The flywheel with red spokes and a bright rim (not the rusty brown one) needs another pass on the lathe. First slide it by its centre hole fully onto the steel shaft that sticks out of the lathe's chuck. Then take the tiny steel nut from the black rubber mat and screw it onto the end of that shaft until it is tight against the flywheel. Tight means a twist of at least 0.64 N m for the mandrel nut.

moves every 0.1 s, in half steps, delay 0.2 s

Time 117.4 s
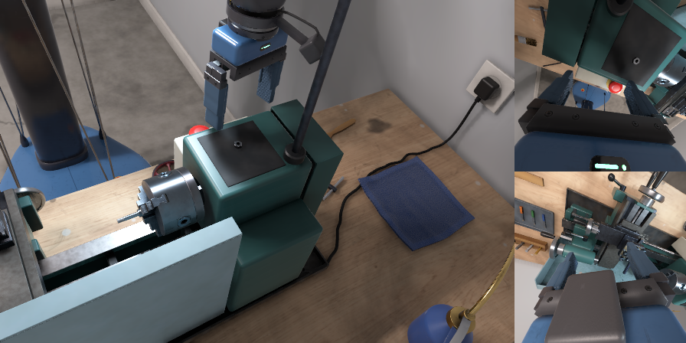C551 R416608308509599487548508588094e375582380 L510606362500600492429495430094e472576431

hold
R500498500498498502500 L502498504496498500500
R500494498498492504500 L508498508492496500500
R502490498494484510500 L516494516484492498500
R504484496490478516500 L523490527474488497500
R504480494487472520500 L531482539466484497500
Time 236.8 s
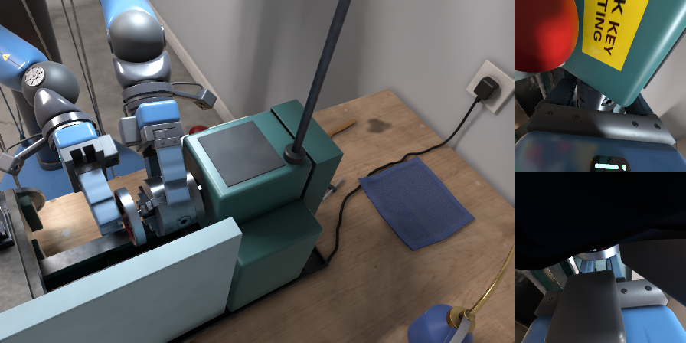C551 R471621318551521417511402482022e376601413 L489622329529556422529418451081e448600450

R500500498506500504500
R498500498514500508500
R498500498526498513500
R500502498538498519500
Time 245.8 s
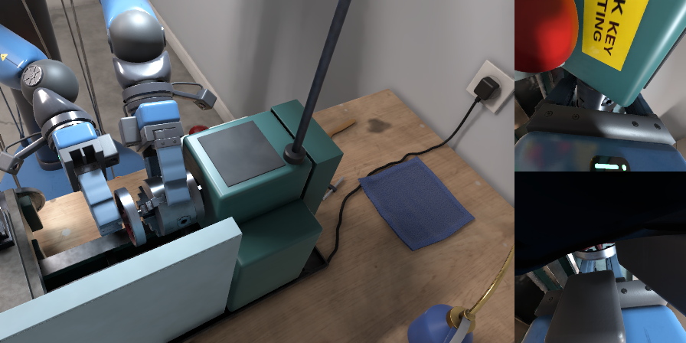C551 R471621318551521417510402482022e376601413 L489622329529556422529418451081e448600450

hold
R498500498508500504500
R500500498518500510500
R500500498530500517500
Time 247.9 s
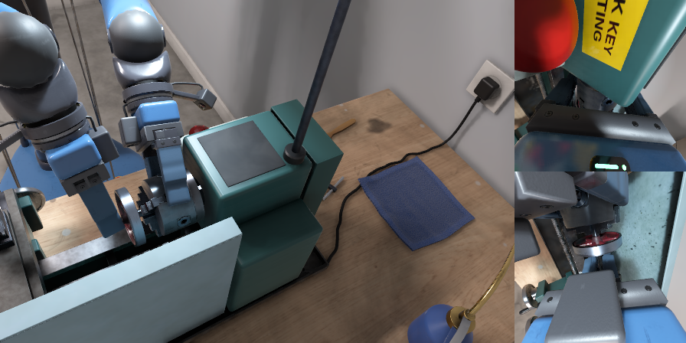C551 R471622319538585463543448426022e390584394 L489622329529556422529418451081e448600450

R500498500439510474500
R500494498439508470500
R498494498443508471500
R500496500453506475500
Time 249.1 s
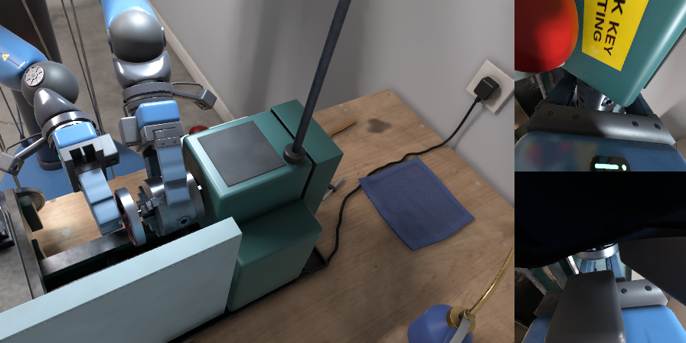C551 R471621319551521417511402482022e376601413 L489622329529556422529418451081e448600450

R500500500508500504500
R498500500518500510500
R498500498530498517500
R500502498537498521500
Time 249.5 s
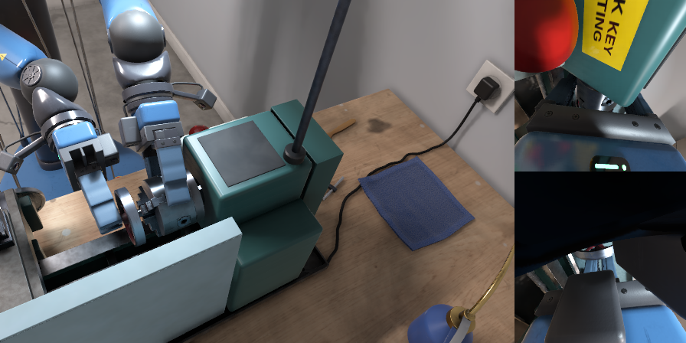C551 R471621318550528418514404476010e377600413 L489622329529556422529418451081e448600450

R500502500545496523500
R500504500561492528500
R500504500569490530500
R500504500561490526500
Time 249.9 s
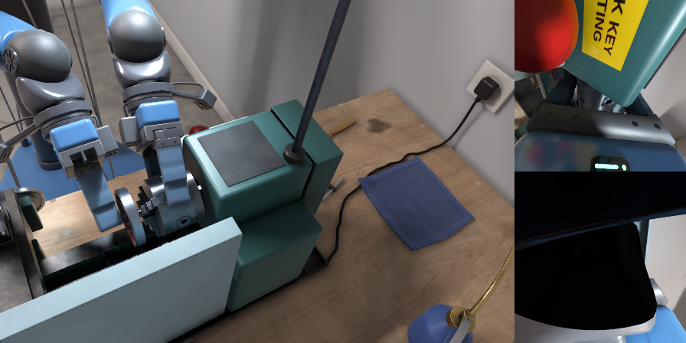C551 R471622318545564437531423445009e383594405 L489622329529556422529418451081e448600450

R498502500546494519500
R498500500524498509500
hold
hold
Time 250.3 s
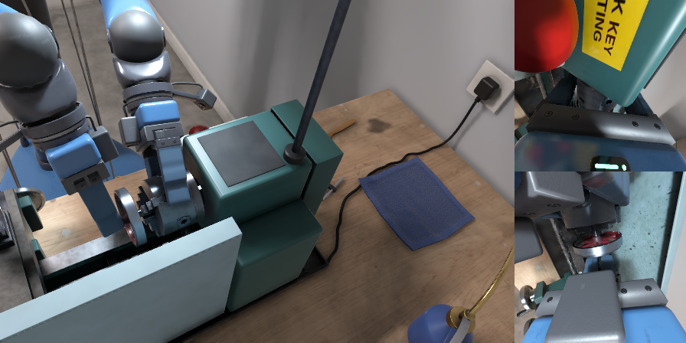C551 R471622319537586466544451425009e391582393 L489622329529556422529418451081e448600450

R500498500500500500500
R500498500500500500513
hold
hold
R498500500494500498500
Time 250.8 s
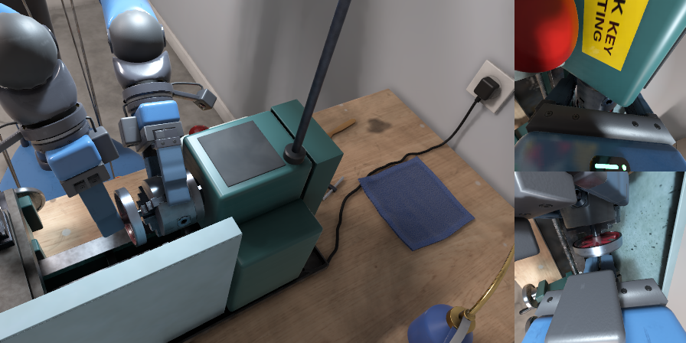C551 R471622319537586466544451424010e391582393 L489622329529556422529418451081e448600450

R498500500486502496500
R500502500468506489500
R502498498449508479500
R500498498439508474500
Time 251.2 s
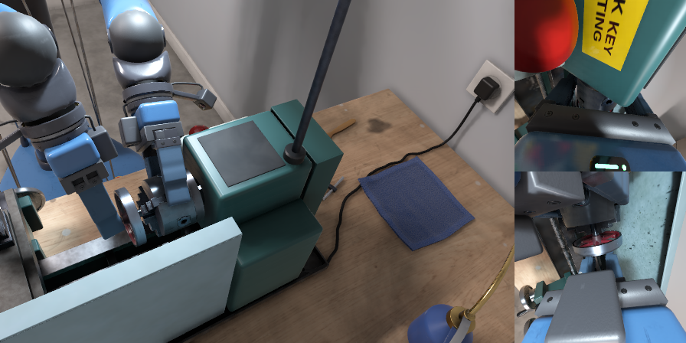C551 R471622318539582458541444428022e388587397 L489622329529556422529418451081e448600450

R500496498439508472500
R500496498443508471500
R500496500453504475500
R502498502463502479500
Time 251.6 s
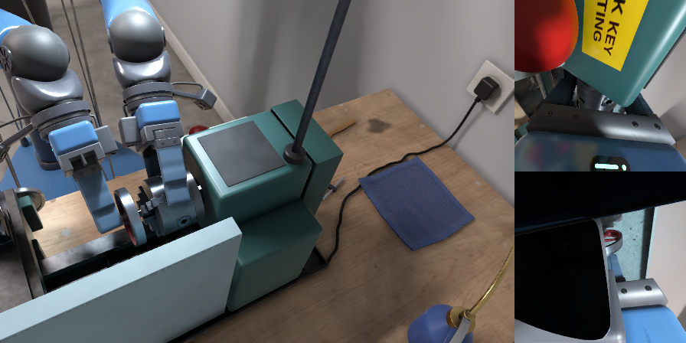C551 R471622318547548426524412458022e378599410 L489622329529556422529418451081e448600450

R502498502472502485500
R500500504486500494500
hold
hold
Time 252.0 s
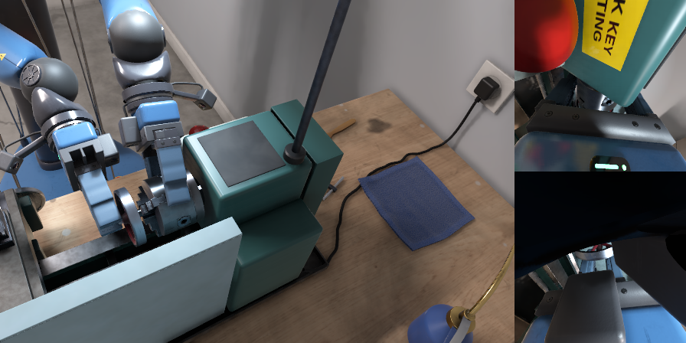C551 R471621318551522417511402481022e376601413 L489622329529556422529418451081e448600450

R500498498
R500498498500500500478
hold
R500500500504500500500
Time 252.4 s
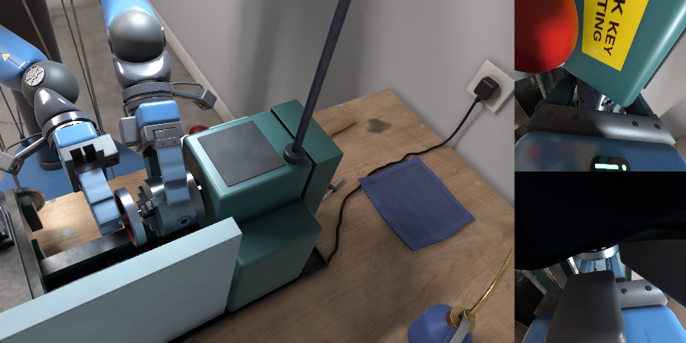C551 R471621318551521417511402482022e376601413 L489622329529556422529418451081e448600450

R500500500512500504500
R498500498520500513500
R498500498532498519500
R500502498539496521500
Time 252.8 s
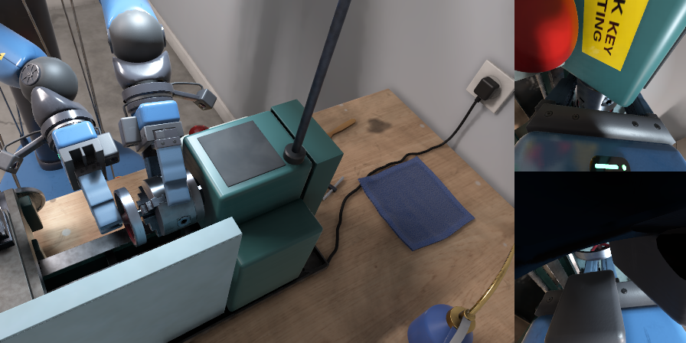C551 R471621318550530419515405474010e377600413 L489622329529556422529418451081e448600450

R500502498549494525500
R500504498565492530500 L500500500500500500500
R500504500569490530500
R500502500557492523500
